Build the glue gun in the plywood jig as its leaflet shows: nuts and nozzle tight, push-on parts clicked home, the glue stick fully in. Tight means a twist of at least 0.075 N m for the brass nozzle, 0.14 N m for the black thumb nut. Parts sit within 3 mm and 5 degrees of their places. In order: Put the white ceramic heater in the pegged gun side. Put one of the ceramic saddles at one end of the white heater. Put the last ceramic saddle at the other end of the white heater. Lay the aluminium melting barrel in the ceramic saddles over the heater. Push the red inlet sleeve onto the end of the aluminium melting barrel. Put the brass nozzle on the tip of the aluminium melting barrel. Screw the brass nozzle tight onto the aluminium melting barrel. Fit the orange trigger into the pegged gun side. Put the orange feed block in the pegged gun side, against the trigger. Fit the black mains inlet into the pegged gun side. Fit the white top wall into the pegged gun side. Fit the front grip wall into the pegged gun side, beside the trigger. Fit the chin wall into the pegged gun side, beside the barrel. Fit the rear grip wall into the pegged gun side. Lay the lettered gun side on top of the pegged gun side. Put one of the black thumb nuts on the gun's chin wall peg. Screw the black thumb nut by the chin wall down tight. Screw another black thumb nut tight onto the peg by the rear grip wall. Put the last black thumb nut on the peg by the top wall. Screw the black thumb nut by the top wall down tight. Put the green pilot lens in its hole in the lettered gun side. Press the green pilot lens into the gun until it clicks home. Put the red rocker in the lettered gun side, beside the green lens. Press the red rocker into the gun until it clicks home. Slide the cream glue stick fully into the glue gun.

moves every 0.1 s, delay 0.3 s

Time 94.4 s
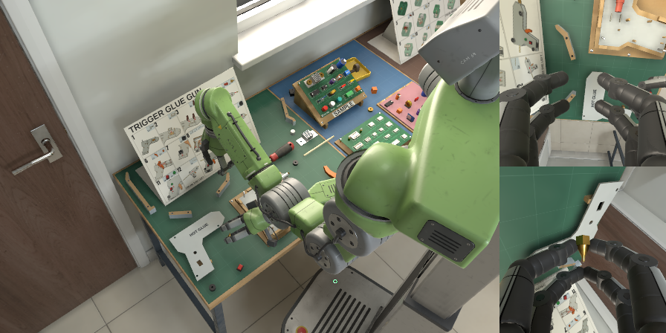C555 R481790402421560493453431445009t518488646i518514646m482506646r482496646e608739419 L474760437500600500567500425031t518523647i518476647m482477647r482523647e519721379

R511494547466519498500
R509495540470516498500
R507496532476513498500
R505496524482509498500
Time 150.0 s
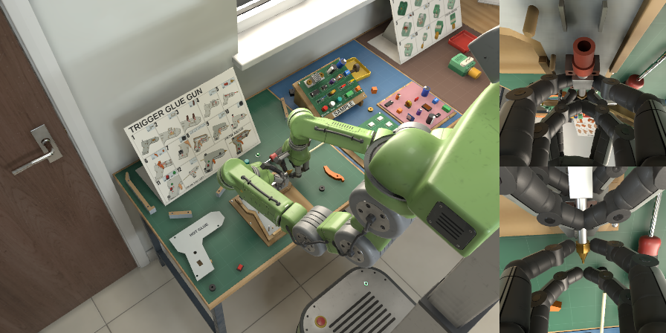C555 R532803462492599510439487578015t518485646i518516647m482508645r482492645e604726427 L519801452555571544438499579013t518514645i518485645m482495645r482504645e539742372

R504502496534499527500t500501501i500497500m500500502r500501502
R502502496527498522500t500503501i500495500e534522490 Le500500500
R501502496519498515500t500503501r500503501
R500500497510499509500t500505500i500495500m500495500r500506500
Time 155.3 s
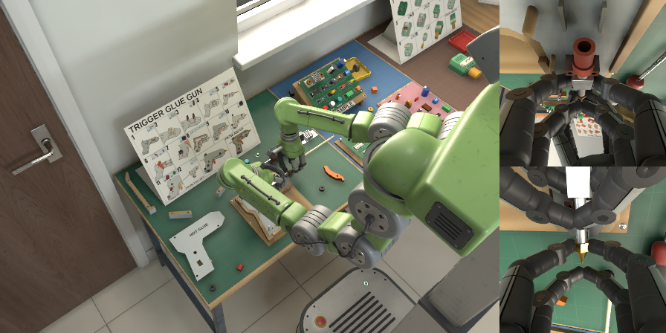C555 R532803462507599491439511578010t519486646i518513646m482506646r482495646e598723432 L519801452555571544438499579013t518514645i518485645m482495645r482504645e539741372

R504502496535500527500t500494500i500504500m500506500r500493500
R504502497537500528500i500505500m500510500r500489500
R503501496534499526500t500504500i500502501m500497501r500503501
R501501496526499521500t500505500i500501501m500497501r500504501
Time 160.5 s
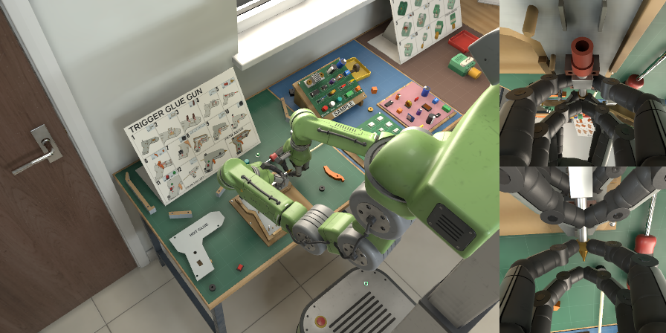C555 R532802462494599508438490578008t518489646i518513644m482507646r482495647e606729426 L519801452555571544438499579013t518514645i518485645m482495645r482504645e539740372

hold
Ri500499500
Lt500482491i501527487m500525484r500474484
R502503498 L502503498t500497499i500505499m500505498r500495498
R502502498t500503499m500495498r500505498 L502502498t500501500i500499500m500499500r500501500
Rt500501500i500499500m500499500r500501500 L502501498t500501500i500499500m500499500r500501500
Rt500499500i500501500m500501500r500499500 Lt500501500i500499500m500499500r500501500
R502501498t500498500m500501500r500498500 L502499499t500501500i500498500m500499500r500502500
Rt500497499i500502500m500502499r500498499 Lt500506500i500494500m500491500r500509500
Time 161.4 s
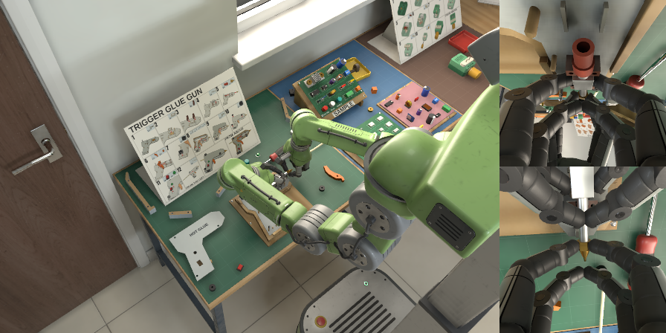C555 R532802462494599508439490578009t518489646i518514644m482507647r482495647e606729426 L519801452555571544438500579018t518517645i518483646m482492646r482506646e539740372

Rt500497500i500503501m500503500r500497500 L501499499t500508500m500487500r500514500
Rt500493500i500509501m500510500r500490500 Lt501507501i500497501
Rt500495501i500511502m500510500r500488500 Lt500502501m500493501
R501496500 Lt500498501r500504501
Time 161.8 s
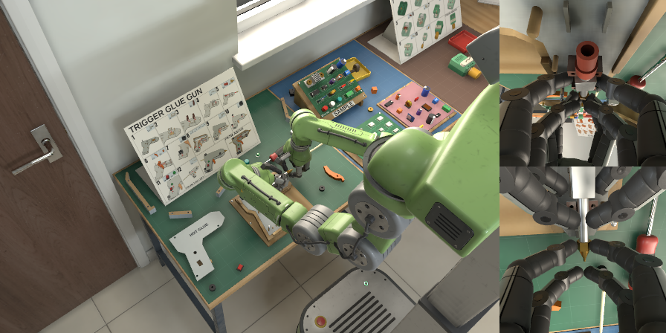C555 R533802462494600508439490578013t518486645i518516644m482509646r482493646e607729426 L519801452555571544438500579025t518521645i518480646m482488646r482511646e539740372

R502486501i500502501 Lt500496501
R505477503t500497500i500501500m500504500r500495500 L501495499t500497500m500498500
R511472507i500499500 L501483499
R516470511i500498500 L499474498497497499500
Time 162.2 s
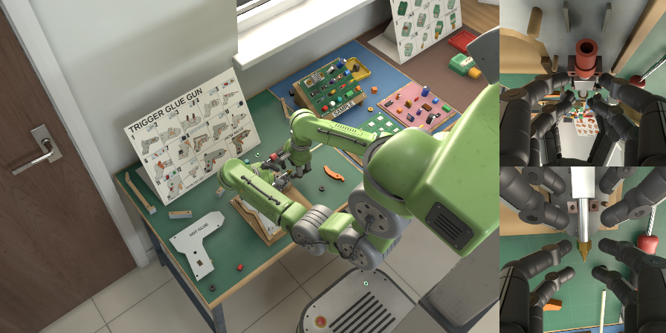C555 R533800462494600508439490578029t518481646i518526646m482519646r482481646e607729425 L519801452555571544438500579029t518523647i518478647m482479646r482522647e539740372

R518472513i500497500 L495474495489489497500
R517476512 L490477492480480496500
R515481511 L484480488475472495500
R512487508 L480484484472468495500
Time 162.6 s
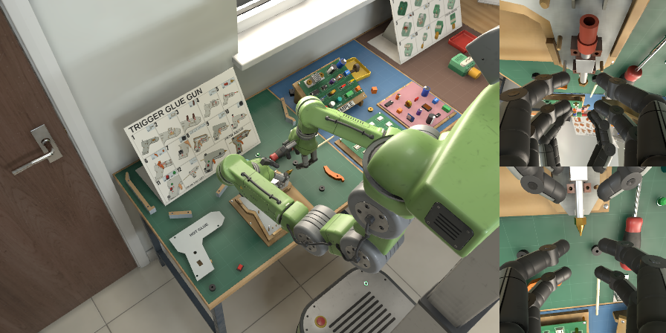C555 R537789465493599508439490578030t518478646i518525646m482522646r482478647e610727425 L518794451554572543436503576028t518522646i518478647m482478646r482522647e540739371

R506493504 L477489481472465496500
L476492481473463497500
R501500500 L475495480474461498500
L475495480476460499500
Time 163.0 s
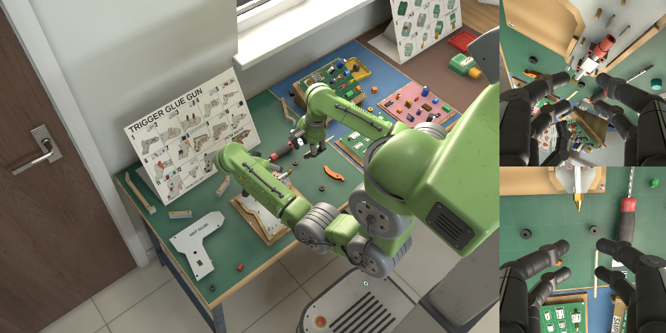C555 R543782469494599508439490578029t518478646i518523646m482522646r482477647e614725426 L510786444541584534410532531028t518522646i518478647m482478646r482522647e540734370

L475496480478459501500
L475496480479458502500
L475496481481457504500
L475496481483457505500
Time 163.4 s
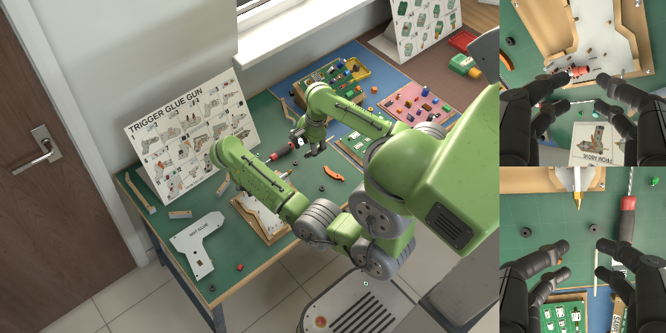C555 R543783469494600508439490578029t518478646i518523646m482522646r482477647e613725426 L498784435526594523412533465028t518522646i518478647m482478646r482522647e540729370

L476496480485457506500
L476496480487456508500
L476496480489456510500
L476496481491456511500
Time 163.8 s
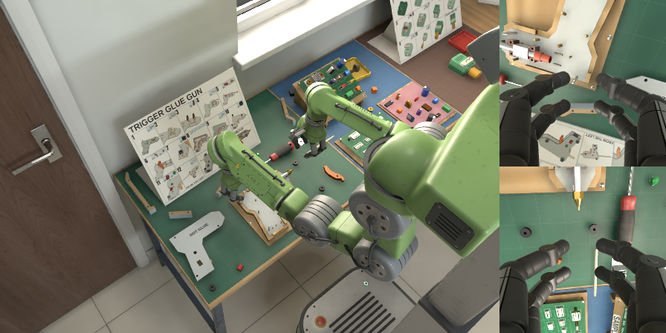C555 R543782469494600508439490578029t518478646i518523646m482522646r482477647e613725426 L488783428512599511444516419028t518522646i518478647m482478646r482522647e539726370

L477496482493458511500
L478496483494462512500
L481497485496467512500
L485497488498472511500
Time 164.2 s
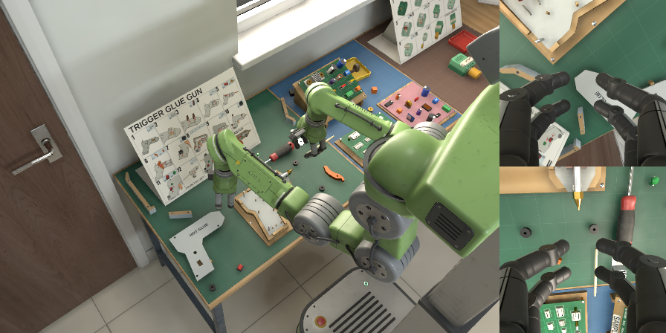C555 R543782469494600508439490578029t518478646i518523646m482522646r482477647e613725426 L477782420496600499503499400028t518522646i518478647m482478646r482522647e539724370

L489498490499477509500
L492498492500484506500
L496499496500492503500
hold
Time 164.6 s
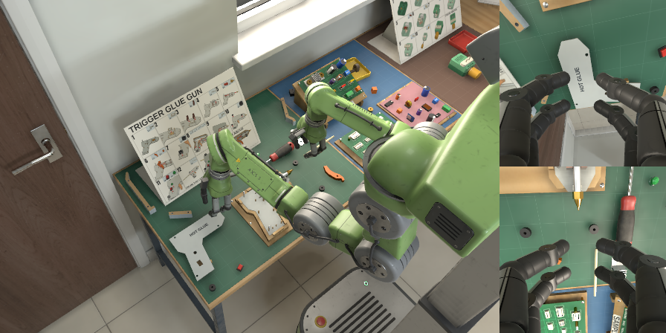C555 R543783469494600508439490578029t518478646i518523646m482522646r482477647e613725426 L468781413482598488551499414028t518522646i518478647m482478646r482522647e538723370

hold
hold
hold
hold
hold
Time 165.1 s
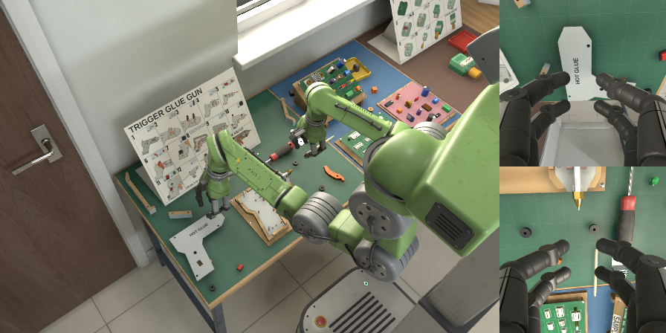C555 R543783469494600508439490578029t518478646i518523646m482522646r482477647e613725426 L467781412481597487557500418028t518522646i518478647m482478646r482522647e538723370

R502499500
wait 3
Lt500502500i500499500m500499500r500501500
Lt500512504i500488503m500489504r500512503
Lt500527505i500470504m500471505r500530504
Lt500541502i500458501m500458501r500543501
Lt500537496i500461496m500461496r500539496
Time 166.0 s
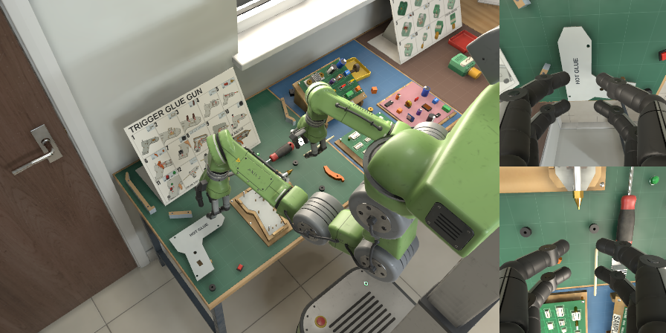C555 R543782469494600508439490578029t518478646i518523646m482522646r482477647e614725426 L467781412481597487557500418030t518523647i518477647m482477647r482523647e538723370

Lt500523495
Lt500511497i500489497
Lt500505499
hold
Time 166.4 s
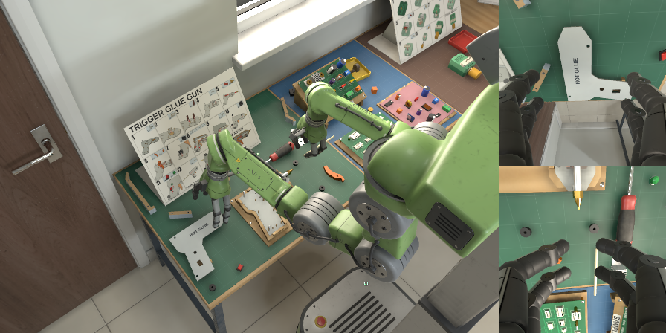C555 R543782469494600508439490578029t518478646i518523646m482522646r482477647e613725426 L467781412481597487557500418119t518568649i518433648m482432649r482568649e538723370

Lt500499500
B500499499
B500493496
B499485492
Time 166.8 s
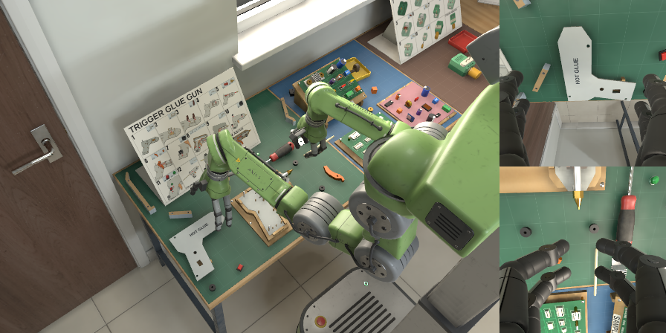C555 R543782469494600508439490578029t518478646i518523646m482522646r482477647e613725426 L467781412481597487557500418126t518575647i518426647m482426647r482574647e538723370

B499475487
B498467482
B498458478
B497451474
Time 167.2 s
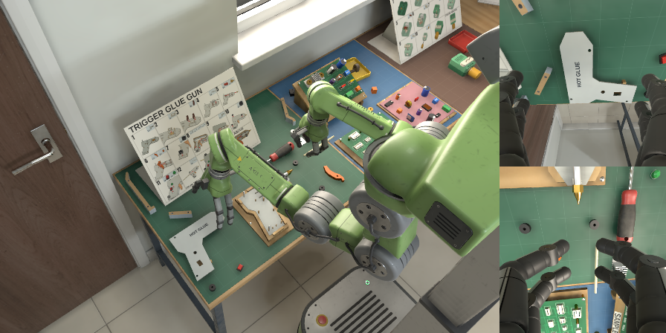C555 R547782472495600508440490579029t518478646i518523646m482522646r482477647e620725429 L470781416481597487555500417126t518574647i518426647m482426647r482574646e543723375

B497444470
B496439467
B496435465
L502498499500500501500 B495433463
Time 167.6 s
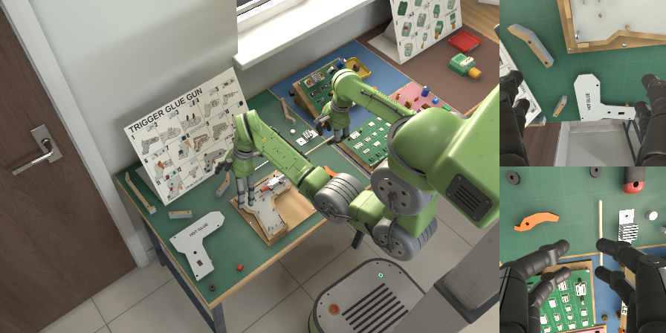C555 R567782485495600508444490583029t518478646i518523646m482522646r482477647e634725437 L487781433480597488550500414126t518574647i518426647m482426647r482574646e555723386

B495430462
B495430462
R501499499 B495431463
B495433463
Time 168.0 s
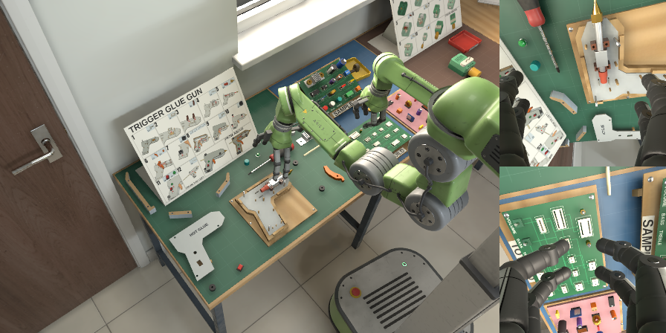C555 R606783506496600509454490588029t518478646i518523646m482522646r482477647e672725451 L521781464478597491540500408126t518574647i518426647m482426647r482574646e587723412

B496436465
B496440468
B497445471
B497453474
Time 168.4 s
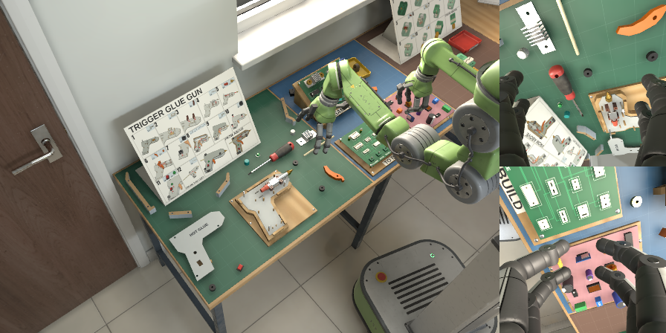C555 R646782521497600509464490593029t518478646i518523646m482522646r482477647e704725460 L557781489477597493530500405126t518574647i518426647m482426647r482574646e616723429

B498460478
B498468483
B499477488
B499487492
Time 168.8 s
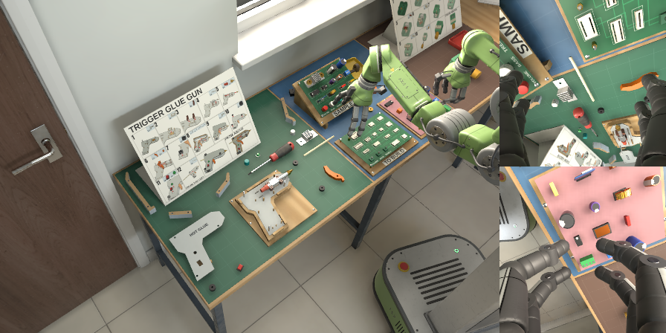C555 R678782530497600509472490596029t518478646i518523646m482522646r482477647e729725464 L586780505476597495522500402126t518574647i518426647m482426647r482574646e638723440

B502494496
B509492494
B519483487
B530472479
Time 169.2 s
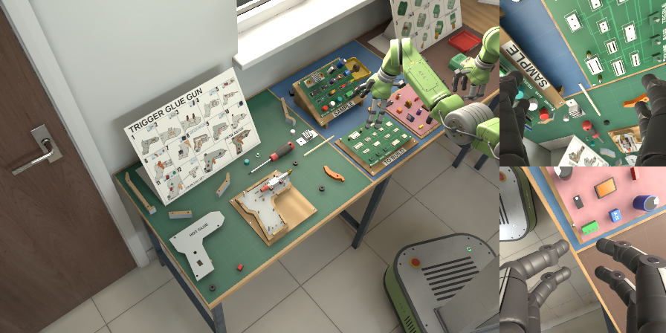C555 R690782533497600509475490596029t518478646i518523646m482522646r482477647e737725465 L598780511476597496519500402126t518574647i518426647m482426647r482574646e646723444

B538464474
B541460471
B540461471
B534467476
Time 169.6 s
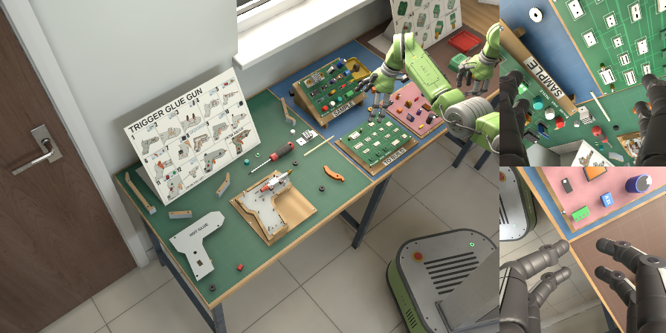C555 R696782540499599510478490597029t518478646i518523646m482522646r482477647e743725472 L603781521477597497516501401126t518574647i518426647m482426647r482574646e651723454

B524477483
B512489491
L496499494
hold
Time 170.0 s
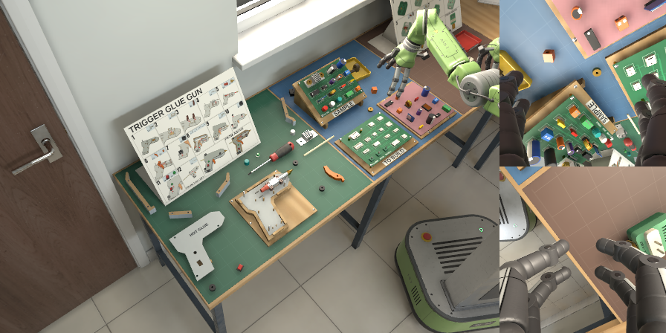C555 R723783565498600509487491599029t518478646i518523646m482522646r482477647e762725491 L629781554476597498507500400126t518574647i518426647m482426647r482574646e669723481

hold
hold
hold
hold
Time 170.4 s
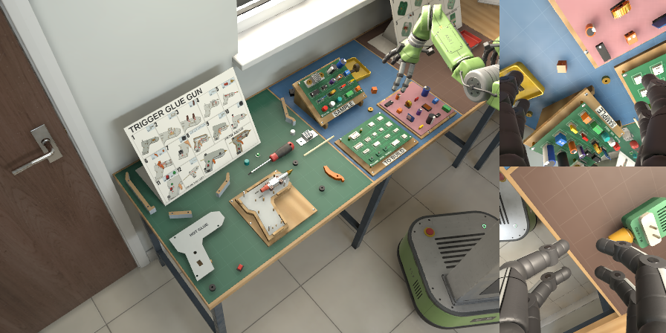C555 R724782565499599510488490599029t518478646i518523646m482522646r482477647e763725492 L629780554476597499506501400126t518574647i518426647m482426647r482574646e669723482

hold
hold
hold
hold
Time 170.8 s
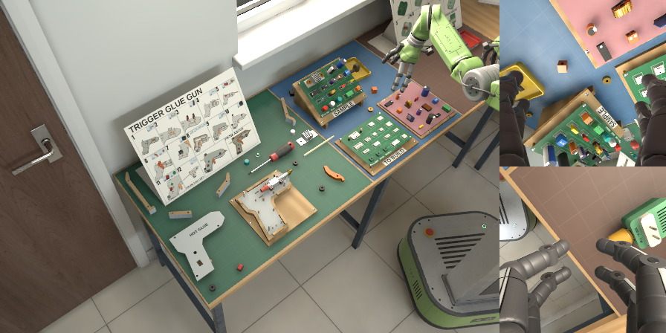C555 R725783566499600509488490599029t518478646i518523646m482522646r482477647e763725492 L630781556476597499506500400126t518574647i518426647m482426647r482574646e669723483

Re500494501 L499502501t500496500i500504500m500504500r500496500e499494503
L497504503t500491500i500510500m500509500r500490500e498494505
L496505504t500489500i500512500m500511500r500488500e497498505
Re500501500 L495505502t500491500i500511500m500511500r500489500e497503505
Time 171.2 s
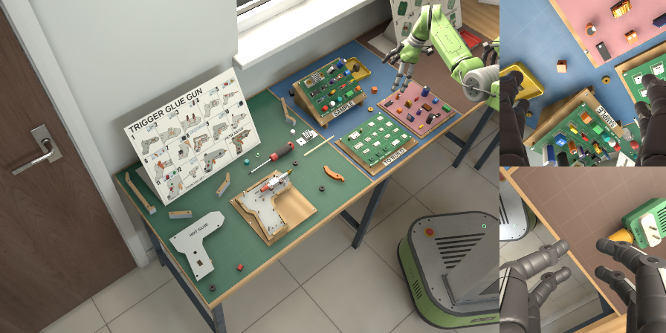C555 R724782565499600510488490599029t518478646i518523646m482522646r482477647e762724492 L630781555476597499506500400126t518573647i518426647m482427647r482573646e669723483

L495504502t500493500i500511500m500511500r500489500
L495504502t500494500i500511500m500511500r500488500
L495505503t500495500i500511500m500511500r500489500
L495505504t500494499i500511498m500511499r500488497
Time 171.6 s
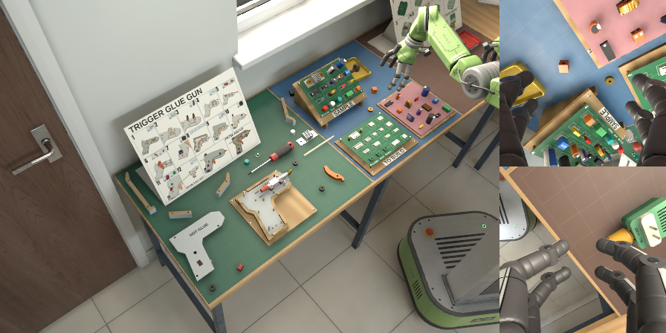C555 R724782566499600510488490599029t518478646i518523646m482522646r482477647e763723492 L628783557476597499506500400104t518561647i518440647m482440647r482559647e668722485

L495507504500499500500t500493499i500511493m500511494r500488492
L494508504t500492500i500512488m500512489r500487487
L493507504t500491497i500512486m500512485r500488487
L493507504t500490494i500511491m500511490r500490492
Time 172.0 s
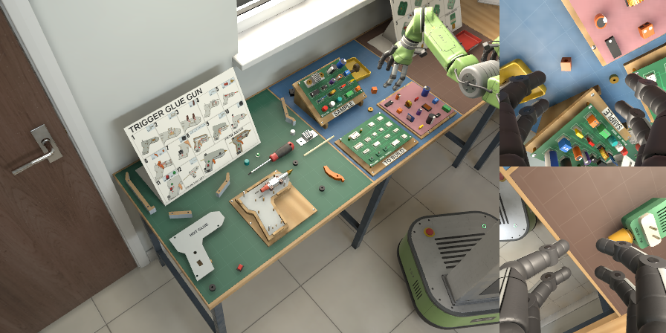C555 R724782566499600510488490599029t518478646i518523646m482522646r482477647e763723492 L625785558476597499506500400085t518554647i518453646m482452647r482546646e667723487

L493508504t500491491i500511496m500510495r500490497
L494508504t500490488i500510499m500510499r500494499
L494508503t500489490i500506499m500506499r500494499
L495507503t500491494i500504500m500504500
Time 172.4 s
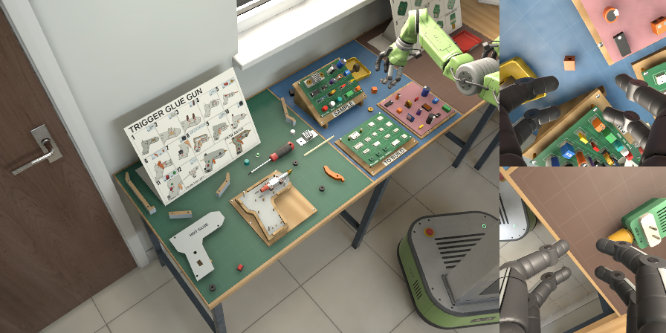C555 R724782566499600510488490599029t518478646i518523646m482522646r482477647e763723492 L622789561477597498507500400054t518540642i518471631m482470632r482528631e665723490

L495508503t500493498m500502500
L495508503501499501500t500493499i500501500r500499500
L495508503t500496499i500503498m500503498r500498499
L495507503t500495498i500508496m500508496r500492497
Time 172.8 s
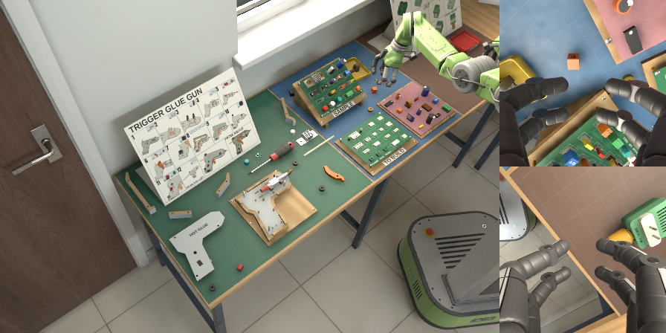C555 R724782566499600510488490599029t518478646i518523646m482522646r482477647e763723492 L619793562477597498507500400033t518527631i518479631m482478631r482522630e663723493

L496508503500500500500t500501500i500501500m500501500r500499500
L496509503t500499501i500497501m500497501r500502501
L497515502t500500501i500495502m500496502r500504502
L497518501
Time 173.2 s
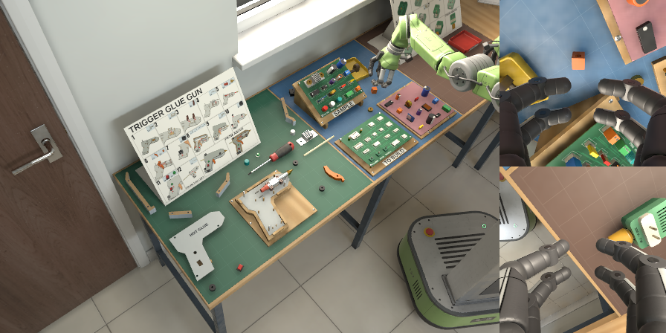C555 R724782566499600510488490599029t518478646i518523646m482522646r482477647e763723492 L617797564476597498508500400021t518521629i518484628m482483628r482517629e662724495

L499513500
hold
hold
hold
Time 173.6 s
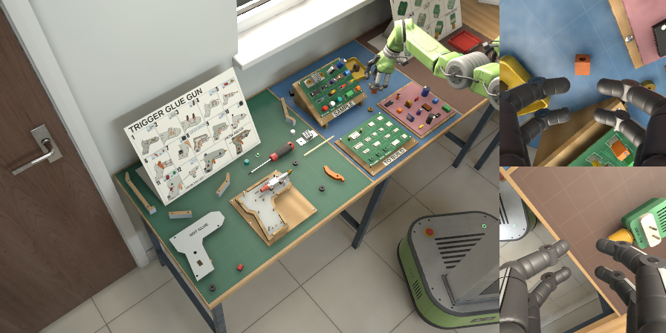C555 R724782566499600510488490599029t518478646i518523646m482522646r482477647e763723492 L615804565476597498508500400026t518521630i518479630m482480630r482521631e660724498

hold
hold
L501499500
hold
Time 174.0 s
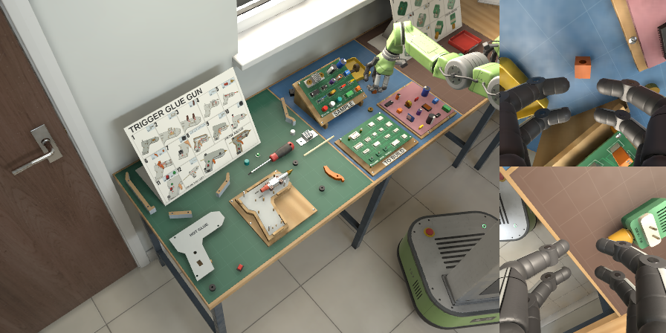C555 R724782566499600510488490599029t518478646i518523646m482522646r482477647e763723492 L615804565476597498508500400026t518521630i518479630m482480630r482521631e660725497

hold
hold
Re500494501 L501505499e498493505
L501510499500499500500e498494506
L501511499
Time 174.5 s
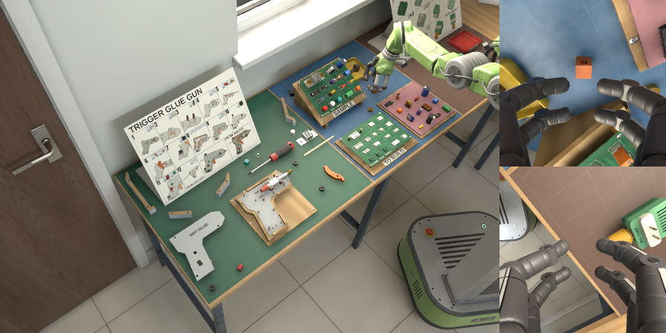C555 R724782566499600510488490599029t518478646i518523646m482522646r482477647e763723492 L615804565476597498508500400026t518521630i518479630m482480630r482521631e660724497

L501510499
L500505499
L500502499
hold
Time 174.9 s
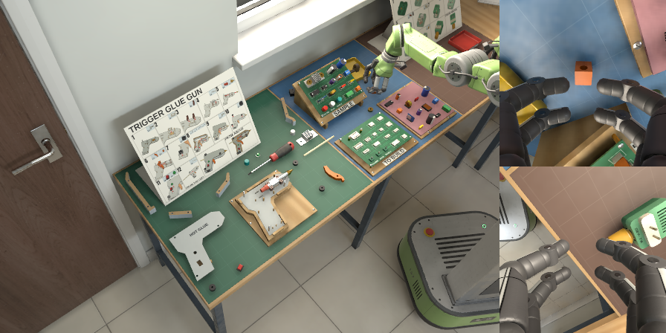C555 R724783566499600510488490599029t518478646i518523646m482522646r482477647e763722492 L615808565476597498509500400026t518521630i518479630m482480630r482521631e660723499

L501499499
Lt500496500i500503500m500503500r500497500
Lt500493500i500508500m500508500r500492500
Li500510500m500507500r500493500
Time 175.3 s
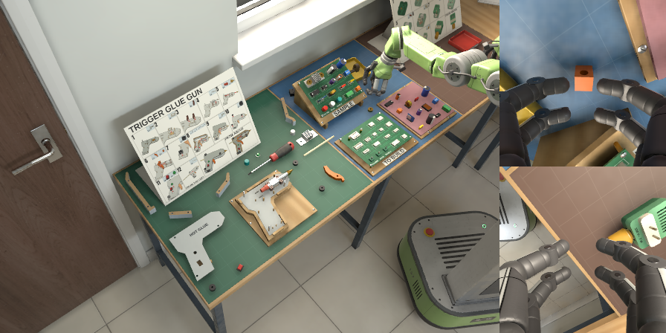C555 R724782566499600510488490599029t518478646i518523646m482522646r482477647e763722492 L615809565476597498509500400026t518521630i518479630m482480630r482521631e659723499

Li500505500m500505500r500495500
Lt500502500i500501500m500501500r500499500
Lt500499498i500504497m500503498r500497498
Lt500496497i500508495m500507496r500493496
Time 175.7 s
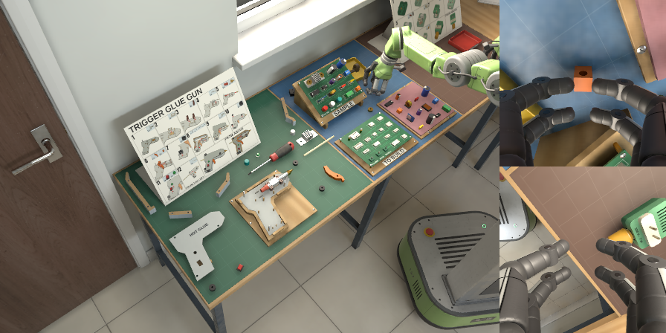C555 R724782566499600510488490599029t518478646i518523646m482522646r482477647e763722492 L615810565476597498509500400015t518515631i518485631m482485631r482515631e659724499

Lt500494497i500510495m500509495r500491495
hold
Lt500493497i500510496m500505498r500495498
Lt500492497i500511495r500495499
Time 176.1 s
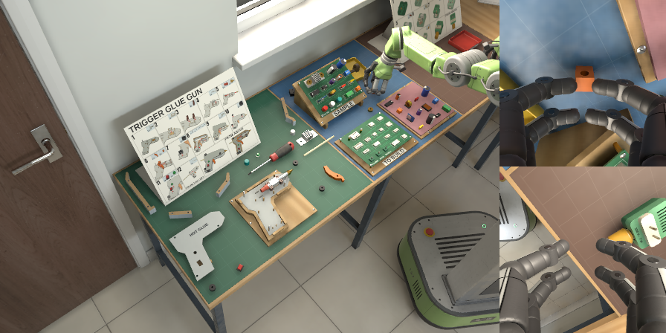C555 R724782566499600510488490599029t518478646i518523646m482522646r482477647e763722492 L615810565476597498509500400013t518516630i518487630m482493627r482508627e659724499

Lm500505499
Li500512494
hold
hold
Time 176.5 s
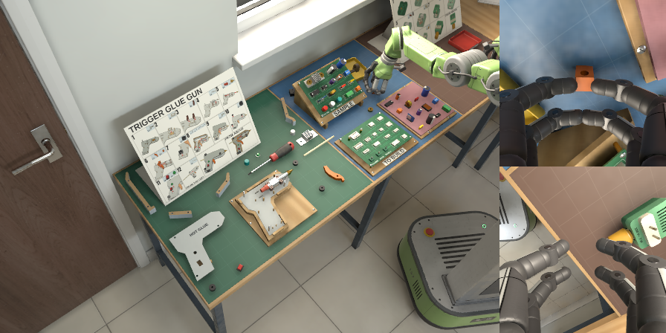C555 R724782566499600510488490599029t518478646i518523646m482522646r482477647e763722492 L615809565476597498509500400012t518515630i518487631m482494627r482506627e659724499

hold
L501486499
L503474500499503500500
L510469502497515498500
L518472504494528495500
L527477507493539493500
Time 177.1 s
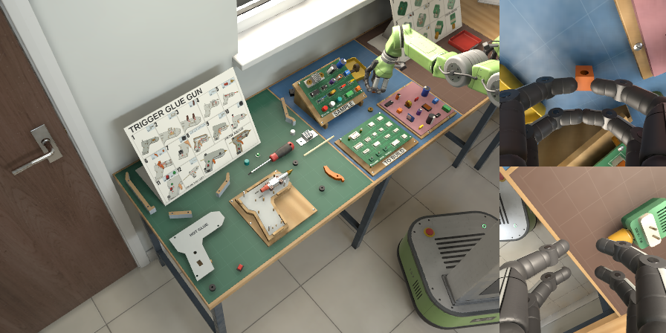C555 R724783566499600510488490599029t518478646i518523646m482522646r482477647e763722492 L615806565476597498508500400012t518515631i518487631m482494628r482506628e660723499

L535482509492545492500t500493496i500510495m500504498r500496498
L540487511493547492500m500503498
L542490512494548492500i500509495r500497498
L542492511495549492500t500494496
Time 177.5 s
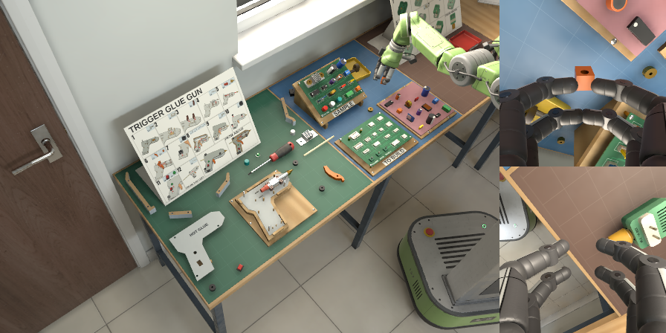C555 R724782566499600510488490599029t518478646i518523646m482522646r482477647e763722492 L624796568482598500465493406012t518515631i518487631m482494628r482506628e662721497

L542493511497550492500
L543493511499549492500
L543493511500549492500t501493496
L542493511501549492500
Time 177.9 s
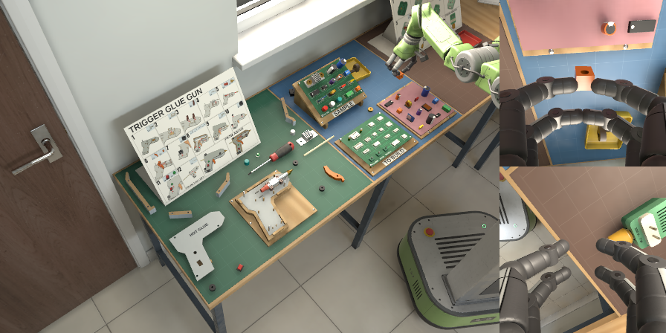C555 R724782566499600510488490599029t518478646i518523646m482522646r482477647e763722492 L644792574494600500408495460012t518515631i518487631m482494628r482506628e667719499

L542493511502549492500
L542494511504549493500
L542493511506549493500
L541494510507547493500
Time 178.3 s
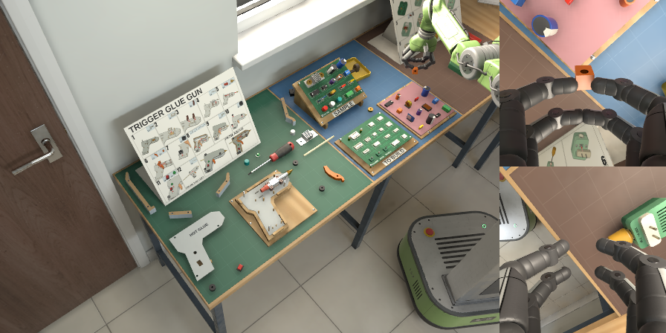C555 R724782566499600510488490599029t518478646i518523646m482522646r482477647e763722492 L662789578506600501405505530012t519515631i518487631m482494628r482506628e671719502

L538493510508545493500
L534494508508540494500
L529494507507534495500
L524496506506527496500
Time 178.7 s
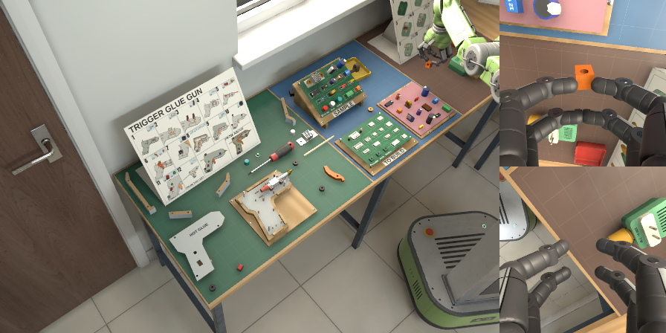C555 R724782566499600510488490599029t518478646i518523646m482522646r482477647e763722492 L677787583515599502439508579012t519515631i518487631m482494628r482506628e674719504

L518497505506521497500
L510498502504512498500
hold
L500499498500500500500
